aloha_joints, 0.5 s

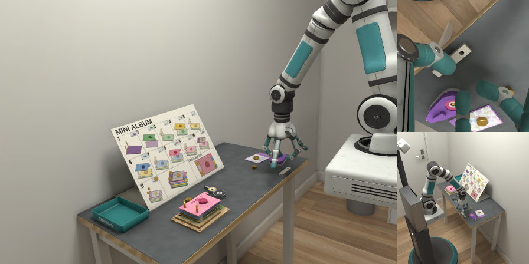R joints 13 8 139 0 33 -3, 394 -77 871, 0 0 -100, 98 -19 0, 32, tips 0 -26 133, 113 -37 129, 14 19 133, -13 19 133, -113 -37 129. Torso joints 630. Base. Camera -28 1002 1339, 58 -76 -29, -81 -58 -7
[0.230, 0.145, 2.420, 0.004, 0.579, -0.044, 0.20, 0.000, -0.026, 0.133, 0.113, -0.037, 0.129, 0.014, 0.019, 0.133, -0.013, 0.019, 0.133, -0.113, -0.037, 0.129, 0.630, 0.000, 0.000, 0.000]

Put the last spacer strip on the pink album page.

[0.239, 0.197, 2.425, -0.004, 0.516, -0.104, 0.19, 0.000, -0.023, 0.132, 0.115, -0.037, 0.128, 0.014, 0.019, 0.132, -0.013, 0.019, 0.132, -0.113, -0.036, 0.129, 0.630, 0.000, 0.000, 0.000]
